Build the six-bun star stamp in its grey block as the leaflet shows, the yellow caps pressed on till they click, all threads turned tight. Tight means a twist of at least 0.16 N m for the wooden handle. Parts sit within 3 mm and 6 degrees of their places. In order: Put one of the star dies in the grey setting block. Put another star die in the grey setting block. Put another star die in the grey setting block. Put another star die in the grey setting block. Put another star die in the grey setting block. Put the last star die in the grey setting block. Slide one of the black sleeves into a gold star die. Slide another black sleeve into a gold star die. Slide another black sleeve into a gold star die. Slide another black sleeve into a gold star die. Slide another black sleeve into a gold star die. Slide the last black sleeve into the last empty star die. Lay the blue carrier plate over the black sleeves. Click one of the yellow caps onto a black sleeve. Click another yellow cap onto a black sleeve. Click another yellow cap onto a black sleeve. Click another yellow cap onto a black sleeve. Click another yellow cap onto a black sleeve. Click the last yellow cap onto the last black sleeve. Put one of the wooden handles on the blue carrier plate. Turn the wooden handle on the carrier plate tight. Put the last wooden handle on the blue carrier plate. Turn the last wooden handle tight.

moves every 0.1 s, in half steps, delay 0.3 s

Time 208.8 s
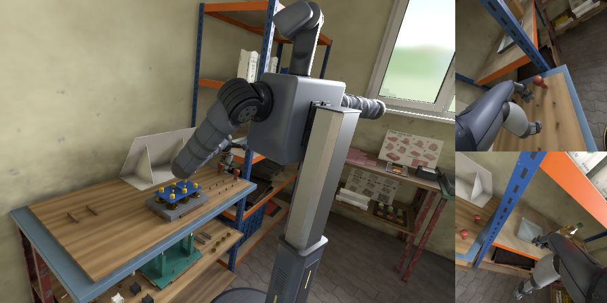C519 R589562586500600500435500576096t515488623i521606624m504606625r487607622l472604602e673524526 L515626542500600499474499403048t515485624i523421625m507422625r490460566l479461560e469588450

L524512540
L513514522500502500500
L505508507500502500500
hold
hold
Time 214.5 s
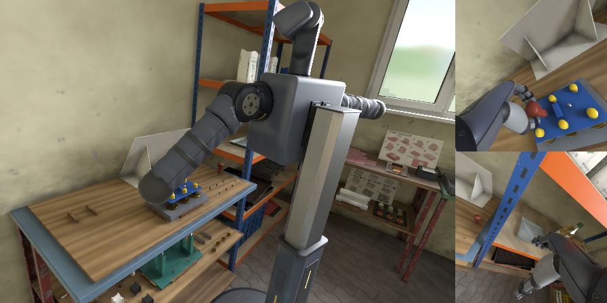C519 R589562586500600500435500576096t515488623i521606624m504606625r487607622l472604602e673524526 L453615481500600500587500451028t515475624i524431625m506432625r490458556l478458551e460578389

Le448452509
Le452452511
Le456452514
Le460454514
Le465458515
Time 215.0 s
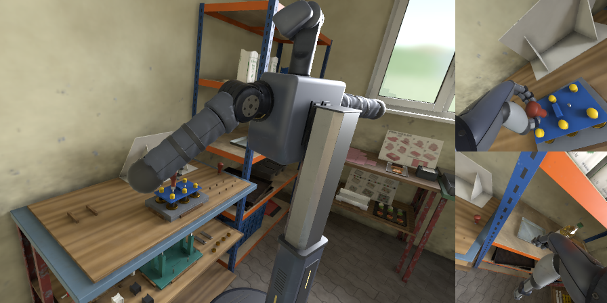C519 R589562586500600500435500576096t515488623i521606624m504606625r487607622l472604602e673524526 L453615481499600500587501451028t515475624i524431625m506432625r490458556l478458551e451570391

Le469460516
Le469460516
Le473464516
hold
hold
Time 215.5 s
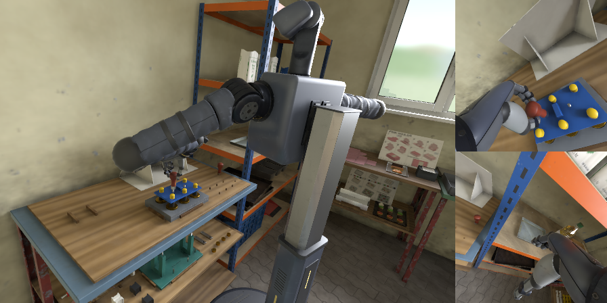C519 R589562586500600500435500576096t515488623i521606624m504606625r487607622l472604602e673523526 L453615481500600500587500451028t515475624i524431625m506432625r490458556l478458551e441559395

hold
L500500500
L500502500
L500506500
L500508500
L500508500
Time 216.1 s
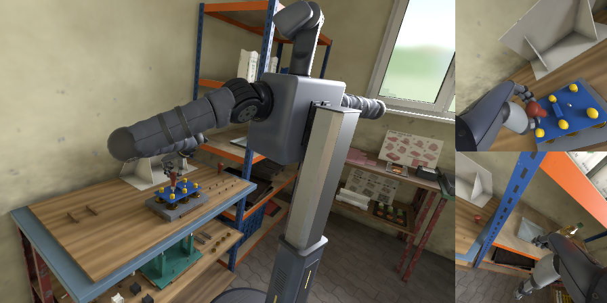C519 R589562586500600500435500576096t515488623i521606624m504606625r487607622l472604602e673524526 L453615481500600500587500451028t515475624i524431625m506432625r490458556l478458551e438554397

L500508500
L500508498
L500510498
L500510500
hold
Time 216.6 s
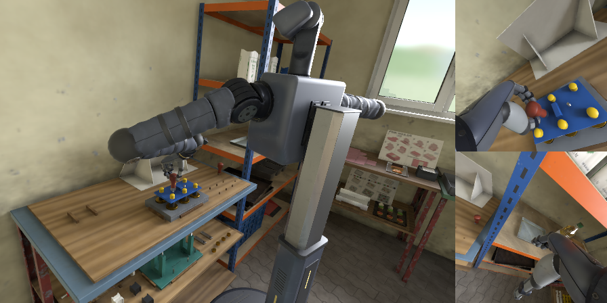C519 R589562586500600500435500576096t515488623i521606624m504606625r487607622l472604602e673524526 L453616481500600500587500451028t515475624i524431625m506432625r490458556l478458551e438555397

hold
hold
L500502500500522500500
L500502500500550500500
L498504498500578500500
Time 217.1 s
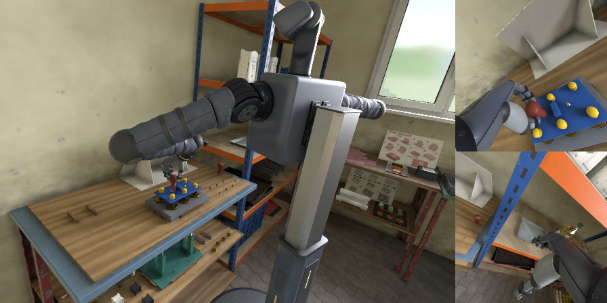C519 R589562586500600500435500576096t515488623i521606624m504606625r487607622l472604602e673524526 L453618481500600500587500451028t515475624i524432625m506432625r490458556l478458551e438556397

L498504498500596498500
L500504498498594498500e493432467
L500504498500584500500e490442486
L500504498500576500500e488452500
L500502498500564498500
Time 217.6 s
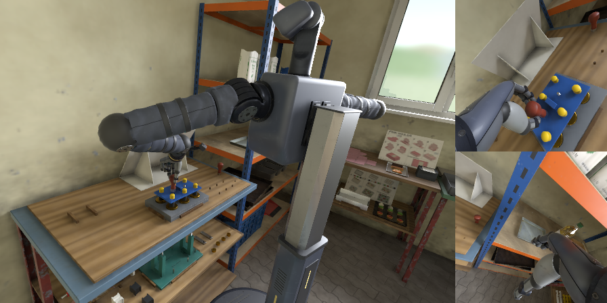C519 R589562586500600500435500576096t515488623i521606624m504606625r487607622l472604602e673524526 L453618481500600500551500414028t515475624i524431625m506432625r490458556l478458551e437544388

L500502498500554498500e488470512
L501504496500552500500
L498504498500552500500
L498502498498552500500
L498502498498556500500
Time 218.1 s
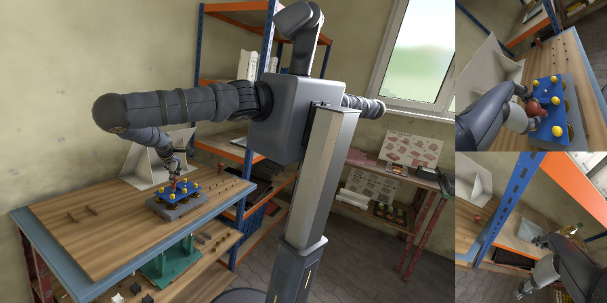C519 R589562586500600500435500576096t515488623i521606624m504606625r487607622l472604602e673524526 L453618481500600500483500401028t515475624i524431625m506432625r490458556l478458551e434532389

L498504498500558500500e490504529
L500502498500562500500
L500502498498580500500
L498502498498600500500e483518572
L498502498498608500500
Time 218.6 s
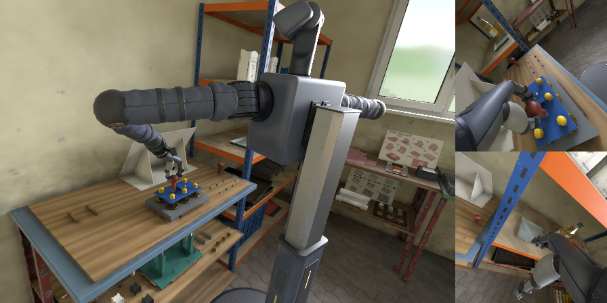C519 R589562586500600500435500576096t515488623i521606624m504606625r487607622l472604602e673524526 L453618481499600500437499423028t516475624i524431625m506432625r490458556l478458551e432531395

L500502498498610500500
L500502498498610500500e494512598
L498502498498610502500
L498502498498610502500e503502591
L498502498498608502500
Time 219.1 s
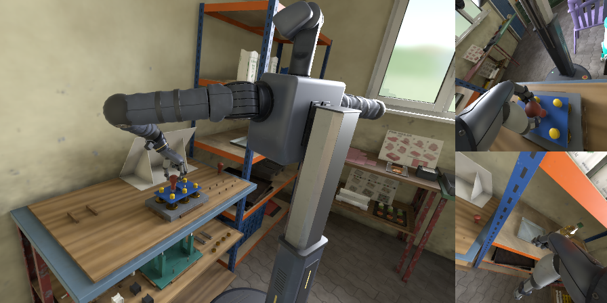C519 R589562586500600500435500576096t515488623i521606624m504606625r487607622l472604602e673524526 L453618481499600501400499506028t515475624i524431625m506432625r490458556l478458551e428536413

L498502498498608502500
L498502498498606502500e509492562
L498502498500586502500
L498502498500562502500
L498502498500532500500
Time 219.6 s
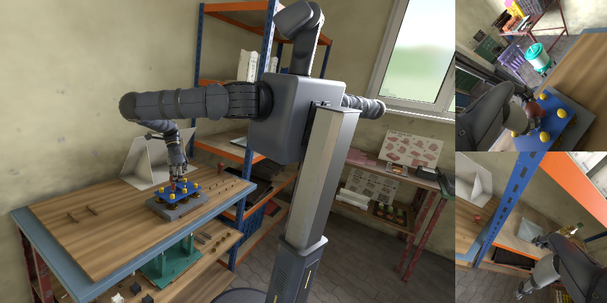C519 R589562586500600500435500576096t515488623i521606624m504606625r487607622l472604602e673524526 L453618481500600501453499588028t515475624i524431625m506432625r490458556l478458551e429536435

L498502500500510500500i498509498m500507498r500499499
hold
hold
L500500500500500500500
hold
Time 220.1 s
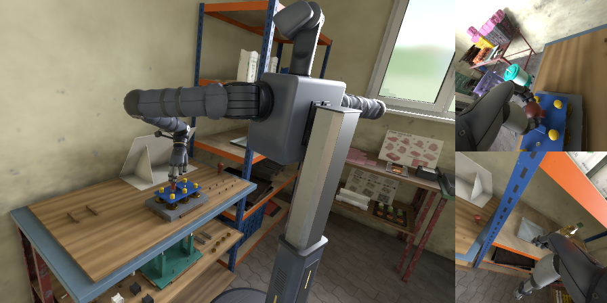C519 R589562586500600500435500576096t515488623i521606624m504606625r487607622l472604602e673524526 L453618481499600501490499600028t515475624i523432625m506432625r490457556l478458551e430535442

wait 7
Lt500492498i500504499m500503499
L498502498500498500500t500501500i500499500m500499500
Lt500502500i500498500m500498500
L498502500500494500500t500502500i500497500m500497500
L498502500500476500500t500503500i500496500m500496500
